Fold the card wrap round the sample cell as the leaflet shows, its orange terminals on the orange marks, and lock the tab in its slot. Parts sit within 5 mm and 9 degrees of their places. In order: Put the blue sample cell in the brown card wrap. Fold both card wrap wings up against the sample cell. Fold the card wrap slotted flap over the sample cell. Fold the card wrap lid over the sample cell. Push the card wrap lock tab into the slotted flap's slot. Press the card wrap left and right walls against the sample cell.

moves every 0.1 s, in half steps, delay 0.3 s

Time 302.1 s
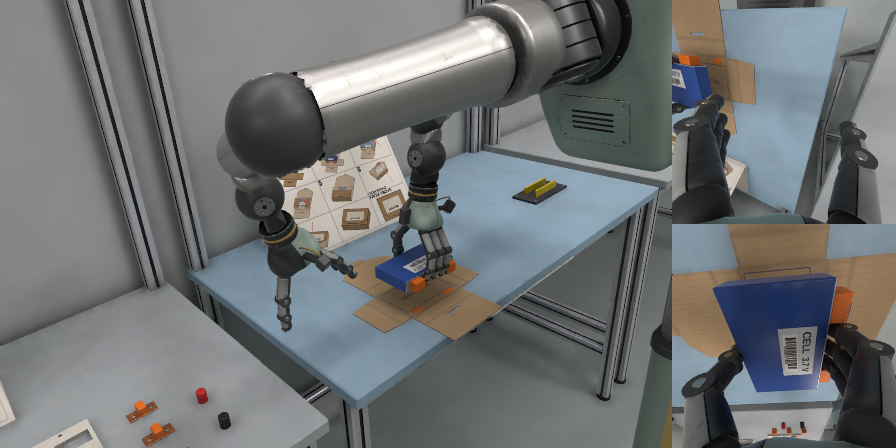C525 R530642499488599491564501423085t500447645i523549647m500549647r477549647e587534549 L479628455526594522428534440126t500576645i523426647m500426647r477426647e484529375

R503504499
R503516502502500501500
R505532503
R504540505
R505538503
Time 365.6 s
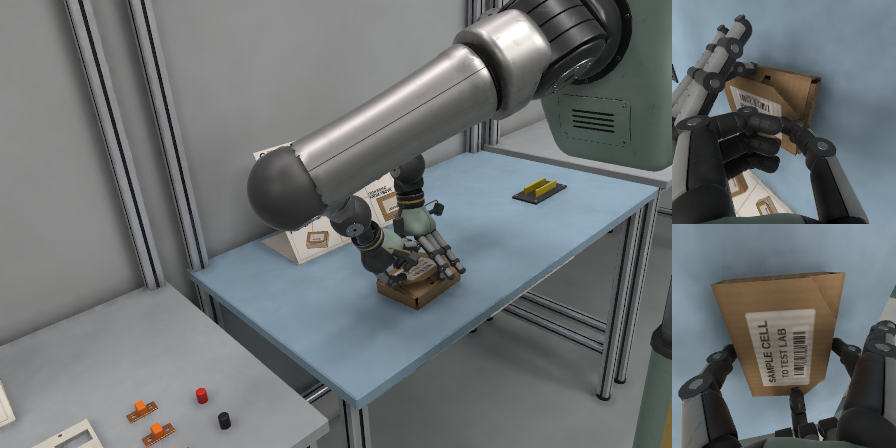C525 R533650507507598483569484429106t500437645i523598633m500560646r477603629e582533544 L521644493541582541442558443000t500500645i523489608m500488609r477489609e482553396

Rt500516501i500494505r500494505
Rt500512501i500493505m500487500r500494505
Rt500509501i500493504m500492500r500493505
Rt500506501i500495503m500495500
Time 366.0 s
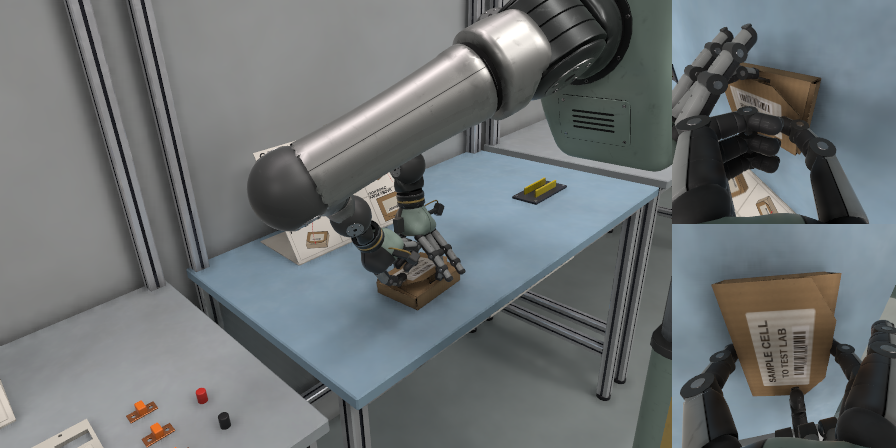C525 R533650507506598484569484429097t500439645i523595636m500553647r477597634e582533544 L522644492541582541442558443000t500500645i523489608m500488609r477489609e482553396

Rt500504501i500496502m500497500r500499501 Lt500502500
Rt500503500m500499500
Rt500502500i500501499r500503498 L503500499
Ri500505497m500501500r500505496 L503502499t500502501
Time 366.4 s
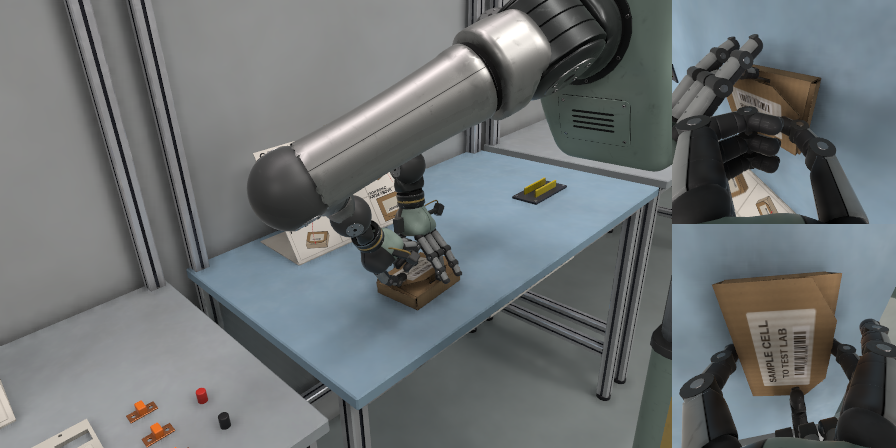C525 R533650507506598484569484429099t500439645i523588640m500555647r477589640e582533544 L521644492541582541442558443000t500499645i523489608m500488609r477489609e482553396

Rt500502500i500507495r500507495 L503504499
Ri500508495
Ri500506495r500503498 L503502499
Rt500502501i500505496r500502498 L503502499
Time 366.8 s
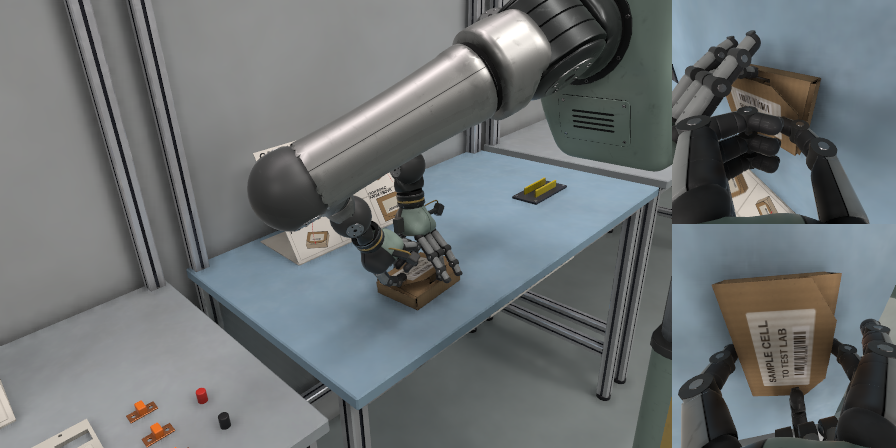C525 R533650507506598484569484429102t500438645i523590638m500557647r477594636e582533544 L522645492541582541442558443000t500499644i523489608m500488609r477489609e482553396

Ri500503497m500499500r500503497 Lt500503502
Ri500503498
Ri500503498
Ri500501499
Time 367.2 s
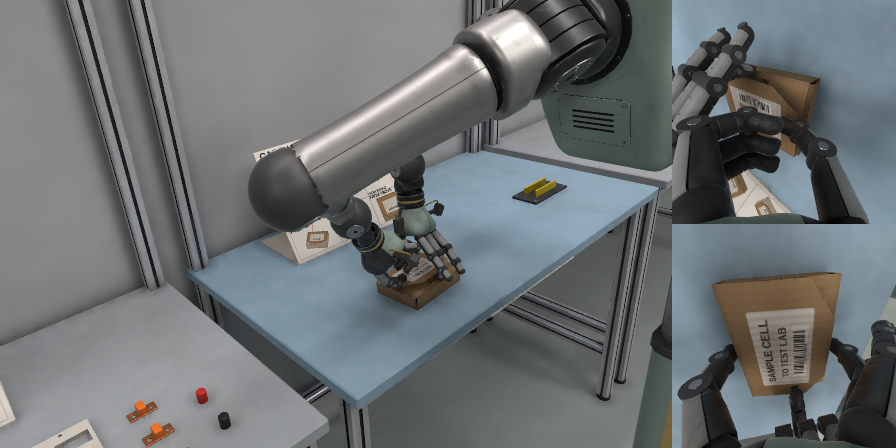C525 R533650507506598484569484429103t500437645i523596634m500557647r477597634e582533544 L522645492541582541442558443000t500499644i523489608m500488609r477489609e482554396

Rt500504500i500499501m500497500r500504497
Ri500497502r500503498
Rt500505500i500496503m500496500r500502499
Rt500503501i500496503m500497501
R503498499502500501500t500502500i500500501m500499500 L503500499
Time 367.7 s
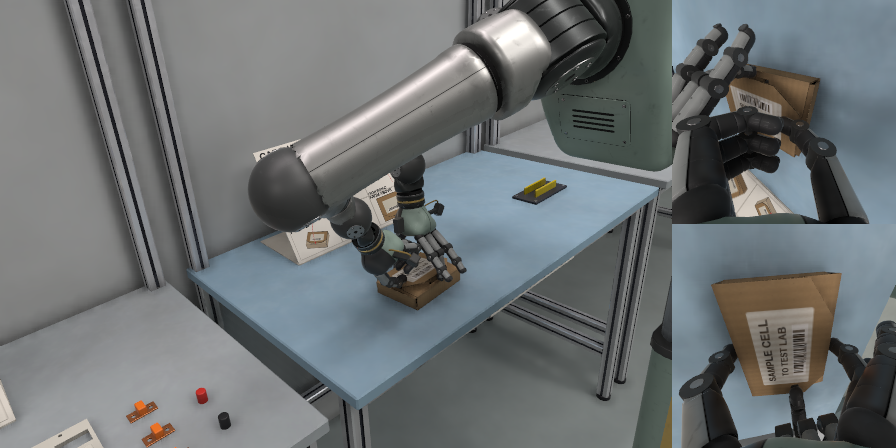C525 R533650507506598484569484429102t500438645i523599632m500557647r477597634e582533544 L522645492541582541442558443000t500500645i523489608m500488609r477489609e482554396

R504496498t500499500i500502498m500500501 Lt500503502
R504496498502500504500m500501500 L504502498
R507494497504500505500t500499500
R507494497504500505500t500499500m500501499 L503502499
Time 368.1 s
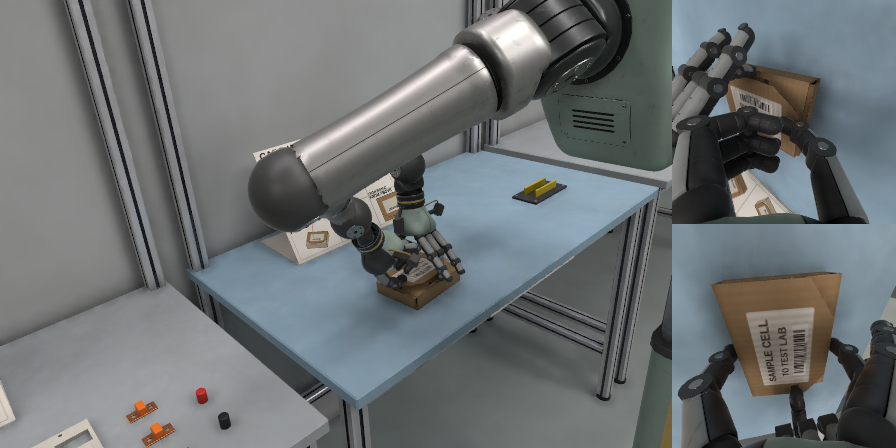C525 R533650507506599484569484429103t500437645i523596634m500557647r477597634e582533544 L522645492541582541442558443000t500500645i523489608m500488609r477489609e482554396

R507496497504500505500t500499500m500502499 L503502499
R506500499506500506500t500496500i500501500m500506500
R507506497509502508500t500494500i500502499m500509500r500504497 Lt500502501
R507510497509502508500t500492500i500503498m500508500r500505496
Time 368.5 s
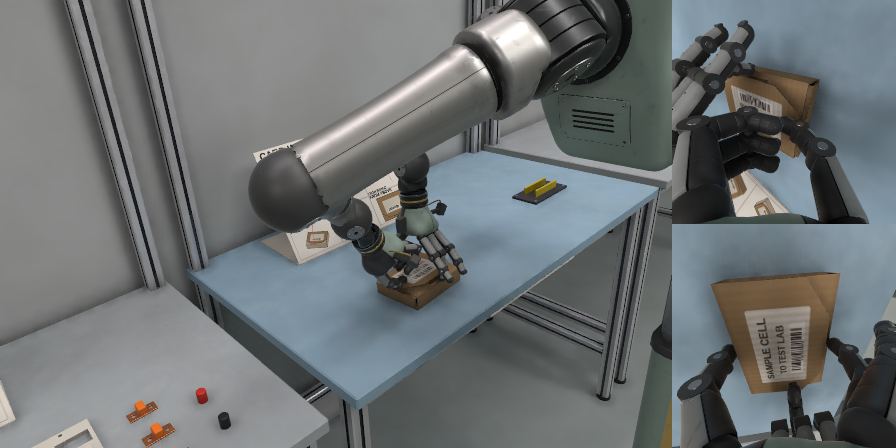C525 R533649507503599486569488429106t500435644i523597633m500558647r477596635e583532545 L522646492541582541442558443000t500500646i523489608m500488609r477489609e482554396

R505508496507500507500t500497501i500503497m500505500 Lt500502500
R504504498506500506500t500500501r500503497e503510502
Ri500502498r500502498
Rr500502498
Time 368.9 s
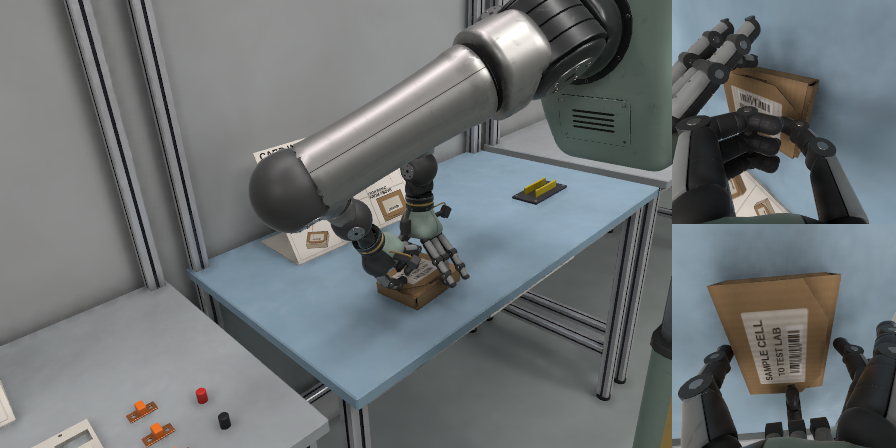C525 R534651506498600492569496428122t500428644i523600631m500567646r477600632e583533546 L522646492541582541442558443000t500500646i523489608m500488609r477489609e482554396

Rr500504496
hold
Rt500504500m500496500r500503497 L503500499
Rt500505500m500495500
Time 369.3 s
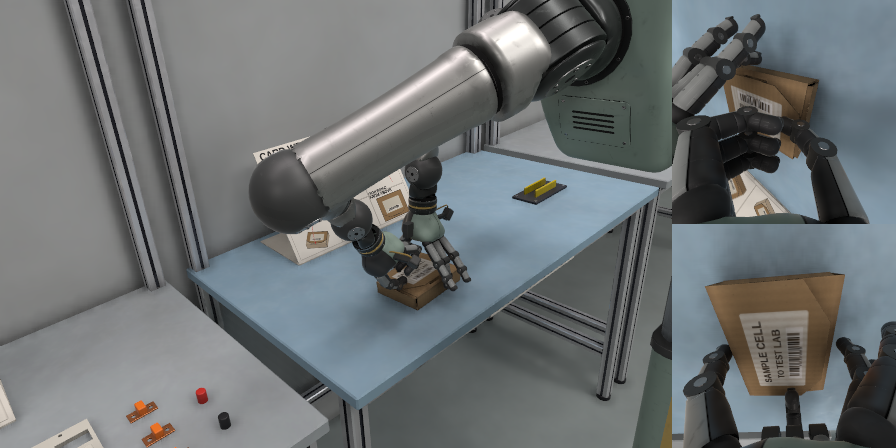C525 R534651506496600494569499428122t500429645i523602629m500569646r477600632e584534546 L522646492541582541442558443000t500501645i523489608m500488609r477489609e482554396

Rm500495500
Rm500495500
Rt500501501i500500501m500496501r500503498
Rt500504502i500497503m500492502r500499500
Rt500505502i500494505m500492502r500496503
Rt500508501i500494505m500491501r500494505 Lt500501501
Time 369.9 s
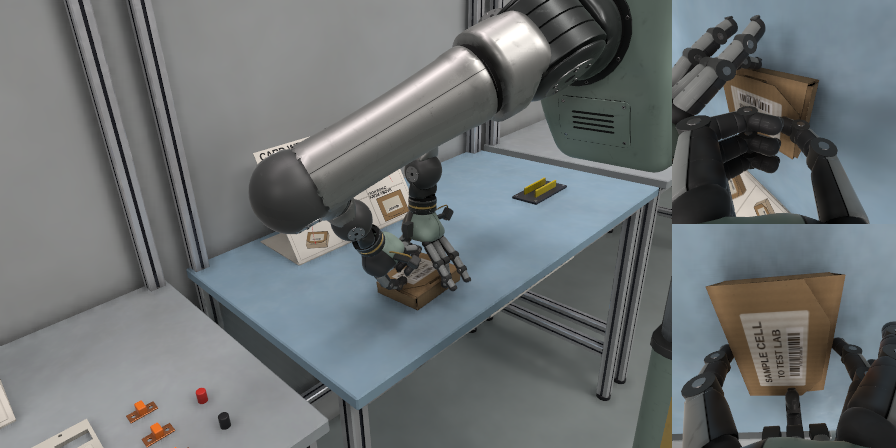C525 R534651506496600494569499428112t500433645i523602629m500562647r477600632e584534546 L522646492541582541442558443000t500500645i523489608m500488609r477489609e482554396

Ri500494505r500494505
Ri500494505r500494505
Ri500493505r500494504
Rt500506501i500493504
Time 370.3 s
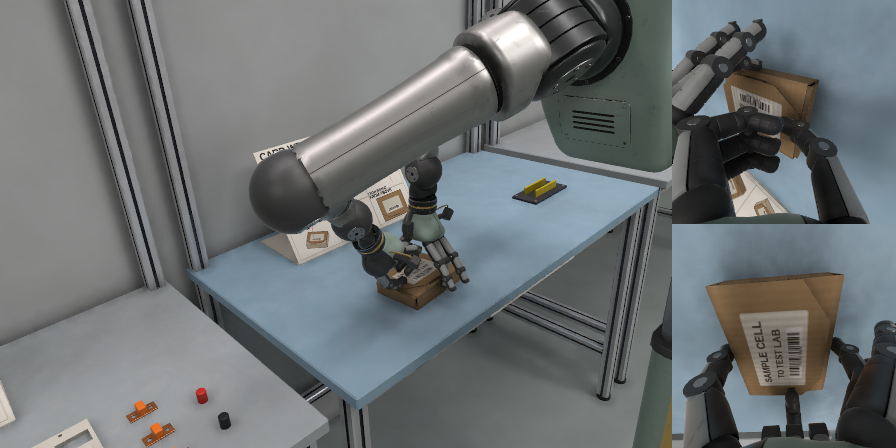C525 R534651506496600494569499428109t500434646i523597634m500560647r477596635e584534546 L522646492541582541442558443000t500500645i523489608m500488609r477489609e482554396

Ri500494504
Ri500494504r500496502
Ri500493504r500496503 L504502500
Ri500497502r500495503 L506506499
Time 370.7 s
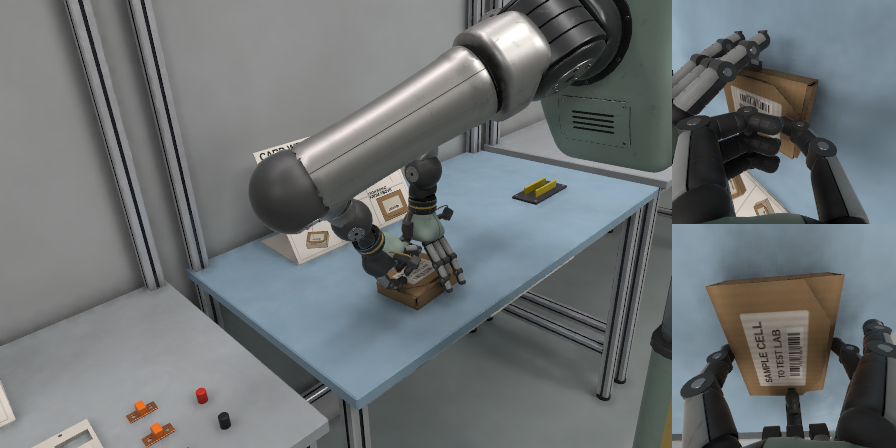C525 R534651506496600494569499428108t500434645i523589639m500560647r477589640e584534546 L522646492541582541442558443000t500500645i523489608m500488609r477489609e482554396

L504508498
Ri500499500r500501499 L505508496
Ri500499500r500501499 L507508497t500503502
Rr500499500
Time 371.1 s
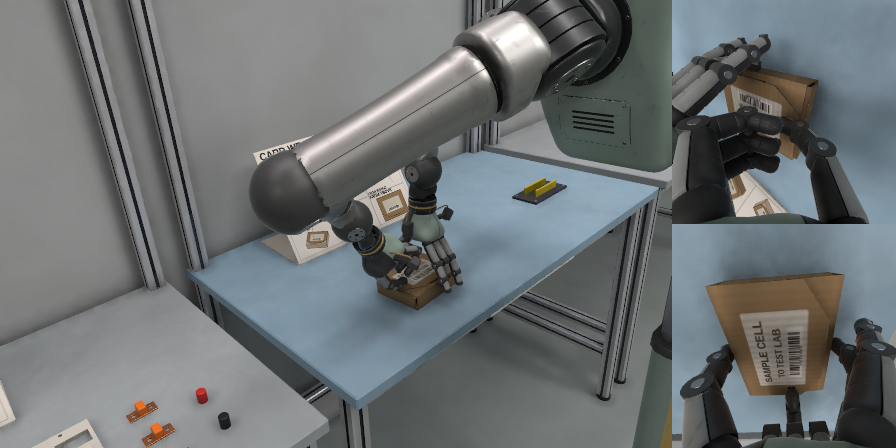C525 R534651506496600494569499428108t500434645i523584643m500560647r477584643e584534546 L522647492541582541442558443000t500499645i523489608m500488609r477489609e482555396

Ri500498501
Ri500497501r500497501 Lt500505503
Rr500497501 Lt500506503
Lt500507503
Rt500503501m500496501r500499500 L507502500
Rt500500499i500502500m500500501r500502499 L506498502t500508503
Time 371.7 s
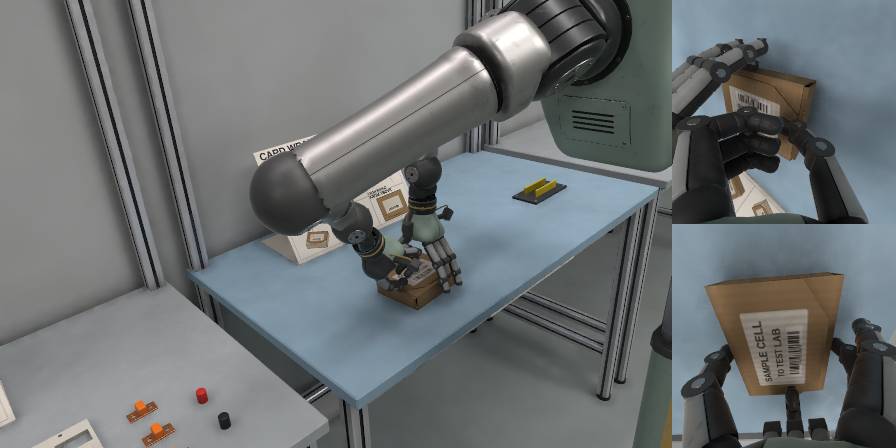C525 R534651506496600494569498428109t500434645i523580644m500560647r477581643e584534546 L522647492540582541442558443000t500497644i523489608m500488609r477489609e482555396

Rt500499500m500501500 L504492500
Ri500501500 L502488501t500507503
Rt500499501m500501500r500501500 L499484502
Rt500499501 L500484504t500501501
Rt500498500m500502500 L501488503t500497499
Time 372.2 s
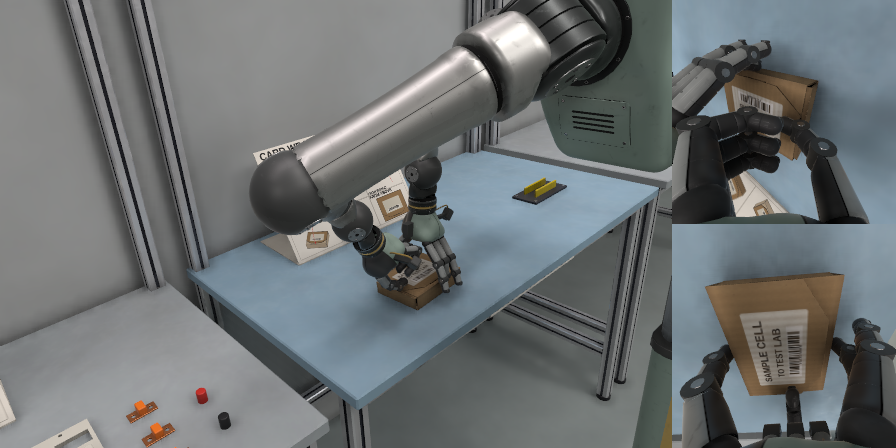C525 R534651506496600494569498428112t500432644i523582644m500561647r477582643e584534546 L522646492541582541442558443000t500503646i523489608m500488609r477489609e482554396

Rt500498500i500505497m500504500r500504498 Lt500495498
Ri500512493m500505500r500512493
Rt500499500i500513492r500513491
Rt500501500i500512492m500502499r500512492
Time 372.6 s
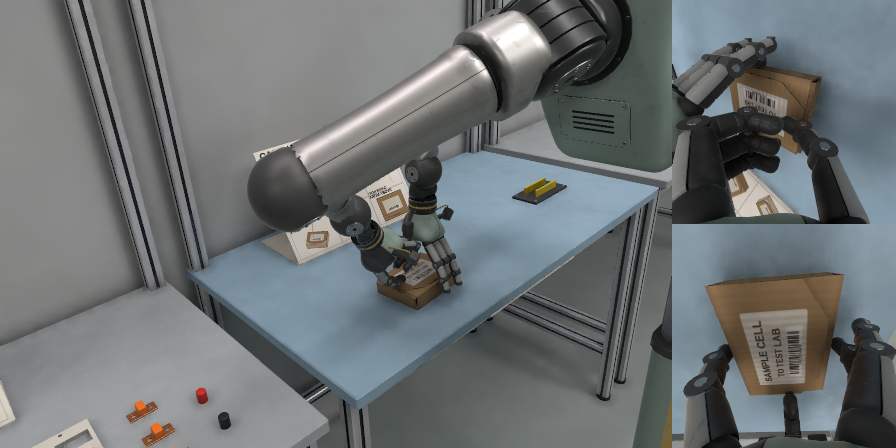C525 R534651506496600494569499428116t500430645i523582643m500563647r477583643e584534546 L521644493541582541442558443000t500503647i523489608m500488609r477489609e482553396

Rt500501500i500508493r500509493
Ri500507494r500507494
Rm500501500
Ri500506495
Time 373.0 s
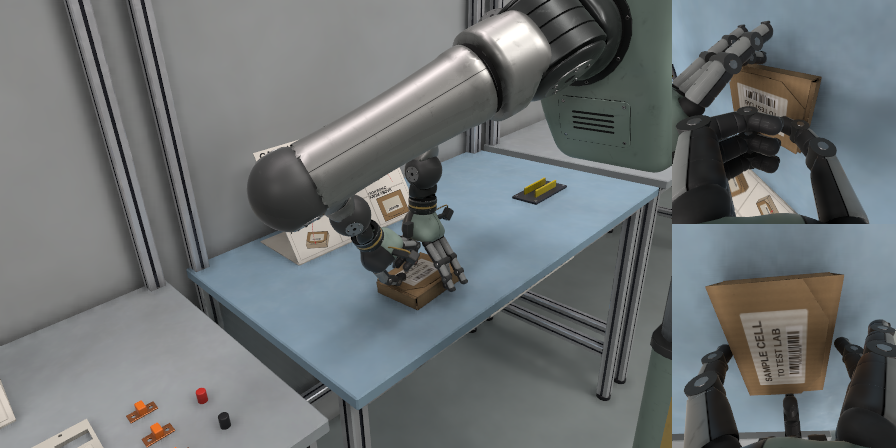C525 R534651506496600494569499428119t500430645i523597634m500567647r477599633e584534546 L521644493541582541442558443000t500500645i523489608m500488609r477489609e482553396

R503496502r500504496 L503498499499500502500
R505488503i500504496r500504496 L499500497498500503500
R508478505i500502498r500504496 L496500495495500504500
R512470508 L494500494493502507500
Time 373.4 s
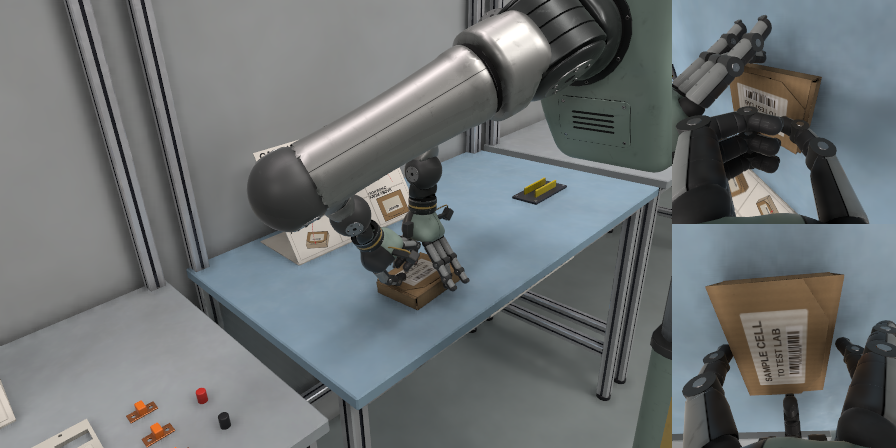C525 R534651506496600494569499428120t500431645i523599632m500568647r477598633e584534546 L521644493541582541442558443000t500500645i523489608m500488609r477489609e482553396

R525470514496502502500 L488500497492502509500
R546478520491502503500 L479500503492502509500
R566486531487500508500r500504496 L471500508493500507500
R580492535485498512500 L466500512492500509500
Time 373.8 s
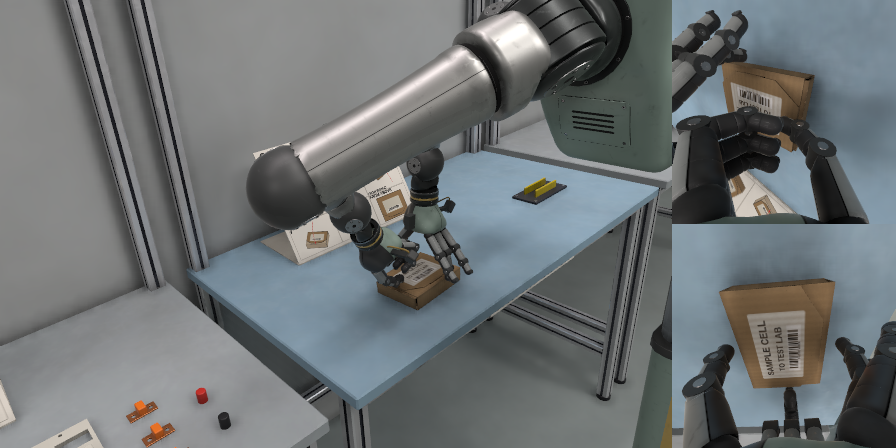C525 R537646508495600493569498428120t500431645i523602629m500568647r477598633e587530550 L519644492537585537439552441000t500500645i523489608m500488609r477489609e481553397

R579500532486498510500 L471504508492500509500
R572512525487500508500e578506548 L477512499493500507500e496496521
R552528512491500506500r500504496e557520530 L489524488
R529540502496500502500e537548512 L503534481499500502500
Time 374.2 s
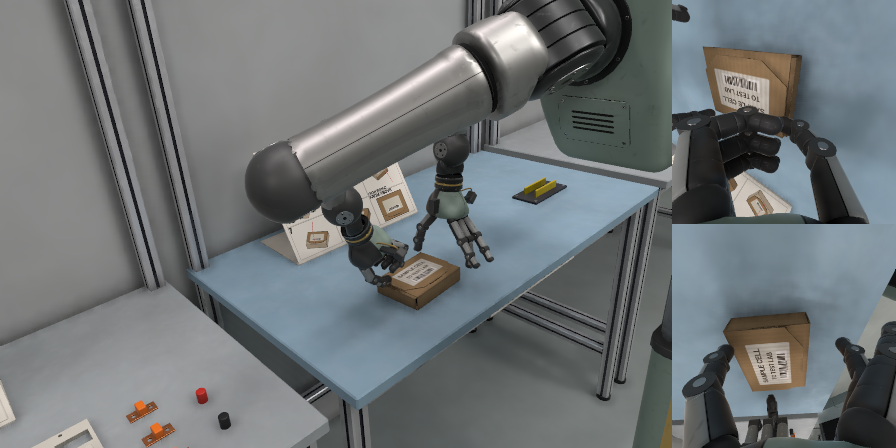C525 R552644515488598484570496428120t500431645i523602629m500568647r477598633e605529566 L512645493532589532436545438000t500500645i523489608m500488609r477489609e480553402

R509538494e514550500 L514532485
R493522486 L521518504
R486508484r500504496 L522506514
R490502486 L517502511
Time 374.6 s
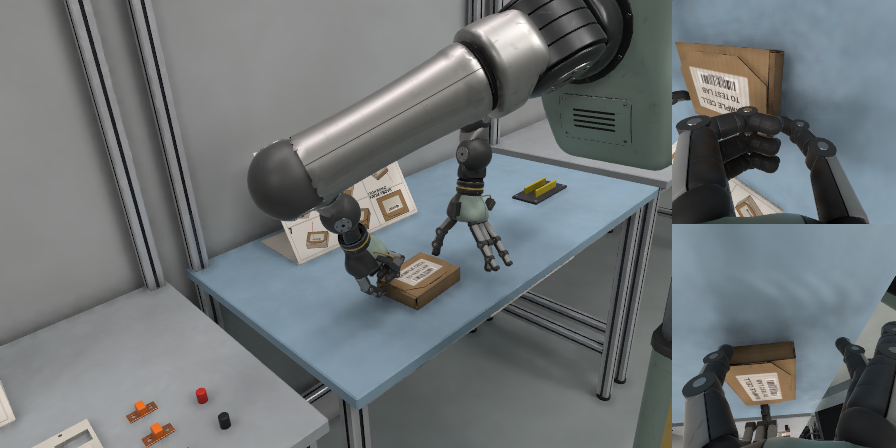C525 R559652516486597479569495428120t500431645i523602629m500568647r477598633e614536569 L512652491530590530435543437000t500500645i523489608m500488609r477489609e481554402

R495500492 L510500507
hold
L506498502
R503498499r500504496 Lt500499499
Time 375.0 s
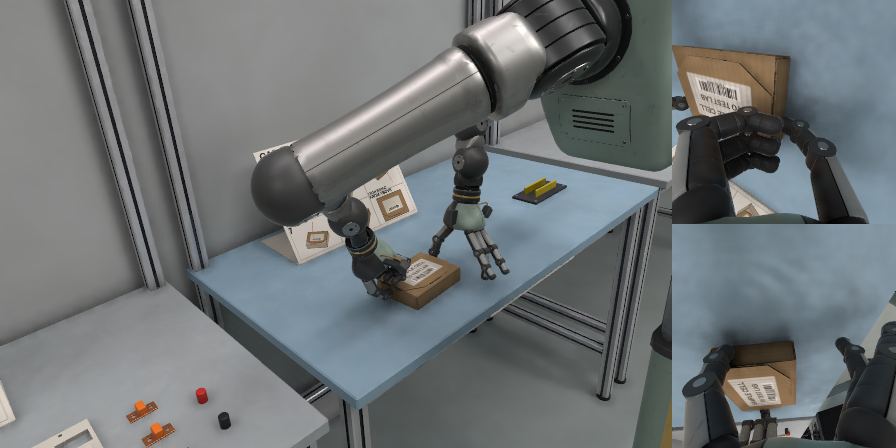C525 R556653513486597480570495428120t500431645i523602629m500568647r477597634e611538568 L514653493530591530435542437000t500500645i523489608m500488609r477489609e481556404

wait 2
R508496505t500496500m500503500 L499496497t500498499
R514490511t500492500m500506500r500504497 L492490490
R523474520t500494500 L482476484
R530456524 L474460478
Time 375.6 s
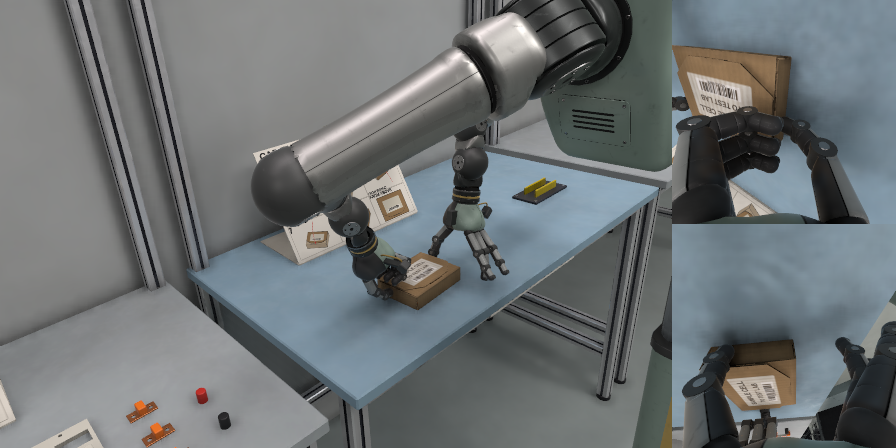C525 R556653513486597480569495428120t500430645i523602629m500568647r477597634e611538568 L514653493530591530435542437000t500501645i523489608m500488609r477489609e481556404

R531438525502500501500r500504496 L471442472501500503500t500500501
R531424525504502505500 L476428463501500506500
R534422525507502507500r500504497e551442524 L489424447501498513500
R540424523511504509500r500502498e550440518 L497424431502498518500
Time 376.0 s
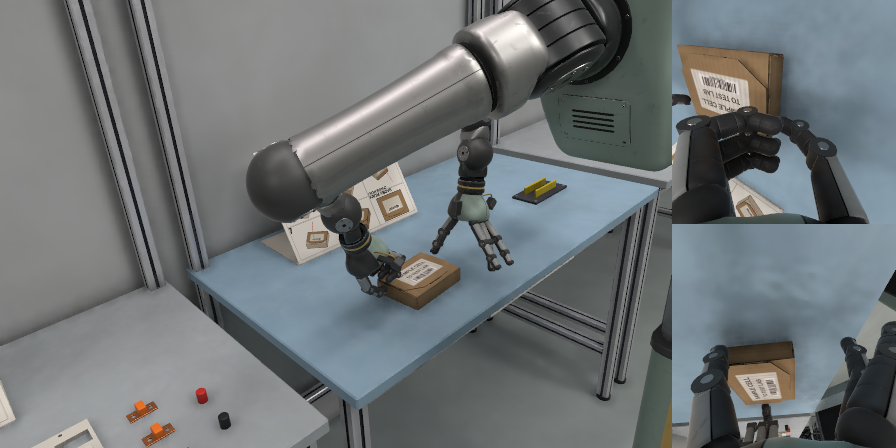C525 R560648517486597480569495428126t500424645i523602629m500574646r477599632e616534571 L510648490530590530435543437000t500500644i523489608m500488609r477489609e480552400

R541432522514504511500r500504496 L506428425504500519500
R536440521514504511500r500502498 L506436428504500519500
R527456517509504508500 L507454445503500514500
R518470512506502506500 L505468463502500508500
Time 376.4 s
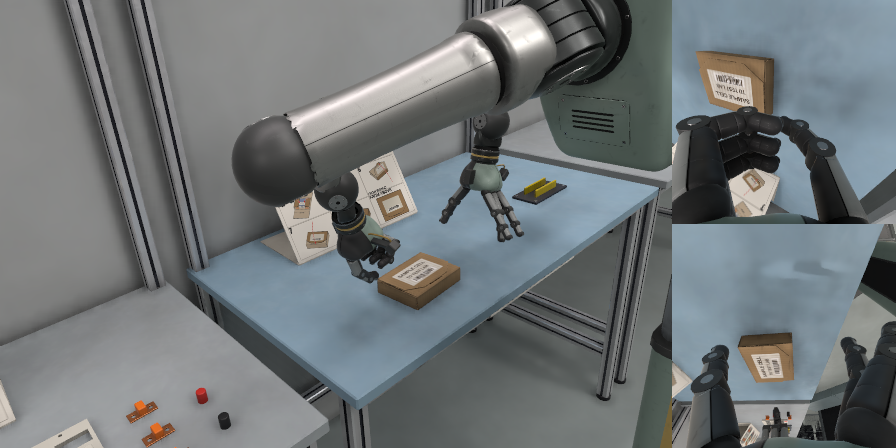C525 R567631522481597485568502427126t500424645i523602629m500574647r477601631e627521576 L506633479522592531432537437000t500500646i523489608m500488609r477489609e481541387

R510486507 L502484482500500504500
hold
hold
hold
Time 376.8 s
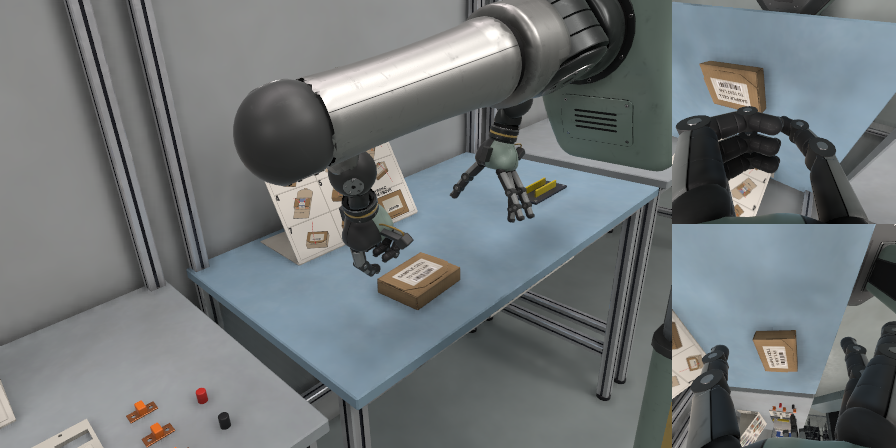C525 R573621526473596493566513426126t500424645i523602629m500574647r477603629e637514578 L507621466511593534428531438000t500500646i523489608m500488609r477489609e486530372

Lt500501500i500500501
Lt500511504i500496512m500497511r500496511
Lt500534508i500480531m500480531r500480531
Lt500553505i500454537m500454537r500454537
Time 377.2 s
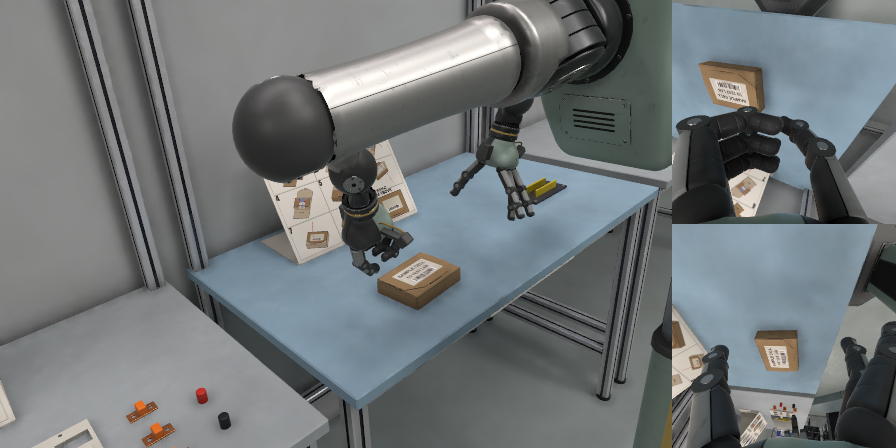C525 R573621526473596493566513426126t500424645i523602629m500574647r477603629e637514578 L507622466511594534428531438000t500500646i523489608m500488609r477489609e486530373

Lt500561498i500444525m500445525r500444525
Lt500546494i500460509m500460509r500460509
Lt500532492i500481500
Lt500517494i500491499m500491499r500491499
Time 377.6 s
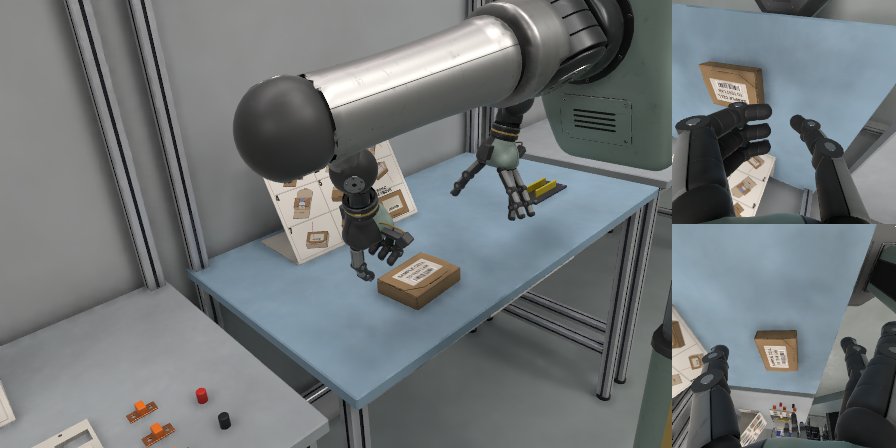C525 R573621526473596493566513426126t500424645i523602629m500574647r477603629e637514578 L507622466511594534428531438058t500534653i523460644m500459645r477459644e486530373

Lm500495499
hold
hold
hold
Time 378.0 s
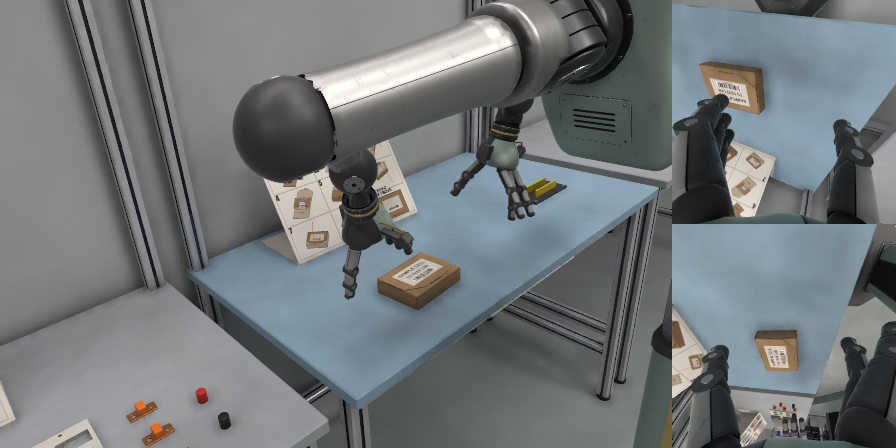C525 R573621526473596493566513426126t500424645i523602629m500574647r477603629e637514578 L507622466511594534428531438126t500573646i523428647m500428647r477428647e486530373

hold
hold
hold
hold
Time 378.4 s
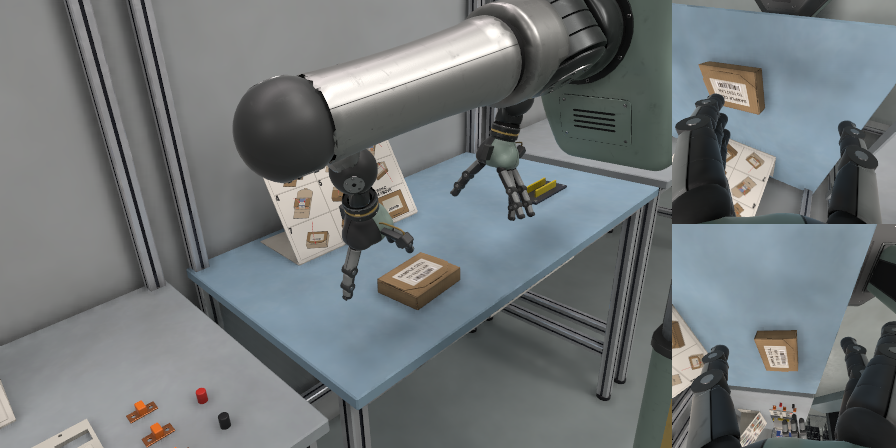C525 R573621526473596493566513426126t500424645i523602629m500574647r477603629e637514578 L507622466511594534428531438126t500575645i523426647m500426647r477426647e486530373

hold
hold
hold
hold
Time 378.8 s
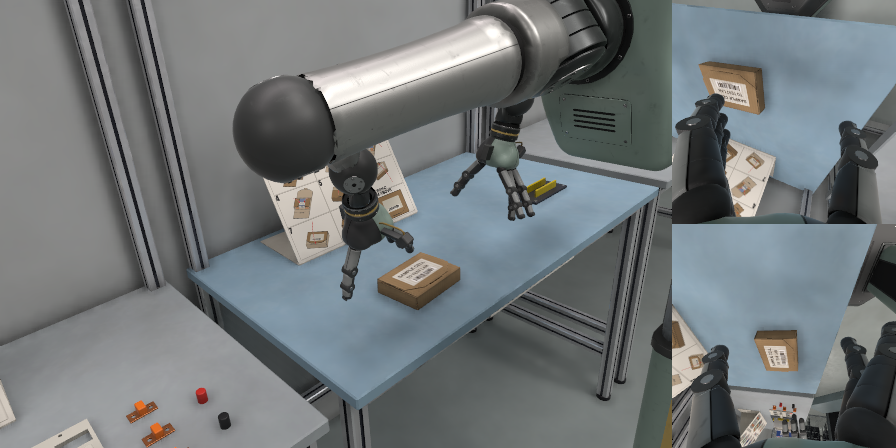C525 R573621526473596493566513426126t500424645i523602629m500574647r477603629e637514578 L507622466511594534428531438126t500576645i523426647m500426647r477426647e486530373

hold
hold
hold
hold
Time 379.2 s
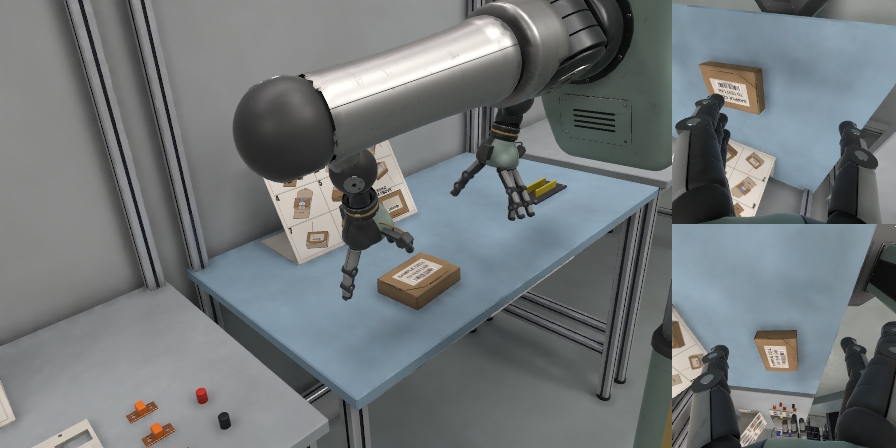C525 R573621526473596493566513426126t500424645i523602629m500574647r477603629e637514578 L507622466511594534428531438126t500576645i523426647m500426647r477426647e486530373

done
